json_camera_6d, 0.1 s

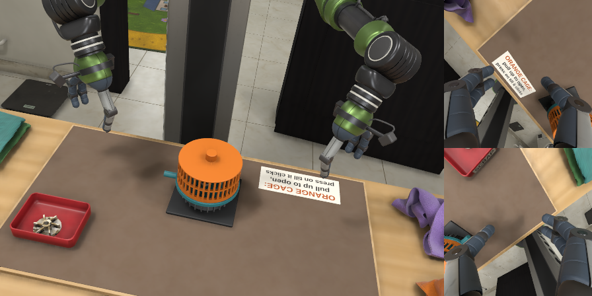R -278 -77 910, -21 69 70, -71 -60 38, 79, tips 0 -49 145, 12 47 146, -12 47 147. L 248 26 887, -2 70 71, -76 45 -47, 78, tips 0 48 146, 12 -47 147, -12 -47 146. Base. Camera 740, 12 -75 -65
{"right": {"position": [-0.278, -0.077, 0.910], "rotation": [-0.675, 0.414, -0.610, -0.707, -0.598, 0.377], "gripper": 0.079, "thumb": [0.000, -0.049, 0.145], "index": [0.012, 0.047, 0.146], "middle": [-0.012, 0.047, 0.147]}, "left": {"position": [0.248, 0.026, 0.887], "rotation": [0.651, 0.552, -0.521, -0.759, 0.452, -0.469], "gripper": 0.078, "thumb": [0.000, 0.048, 0.146], "index": [0.012, -0.047, 0.147], "middle": [-0.012, -0.047, 0.146]}, "base": [0.000, 0.000, 0.000]}

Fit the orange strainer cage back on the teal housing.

{"done": true}
